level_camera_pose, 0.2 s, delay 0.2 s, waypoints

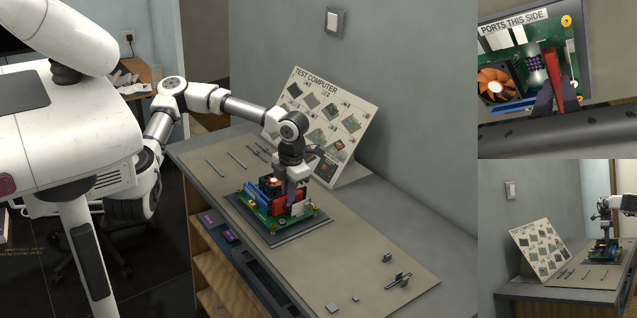R 137 726 912, 1 100 0, 52 -1 -86, 15. Base. Camera 827, 0 55 84, 100 0 0
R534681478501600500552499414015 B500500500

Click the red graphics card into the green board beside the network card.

R534681478500600501552500414022
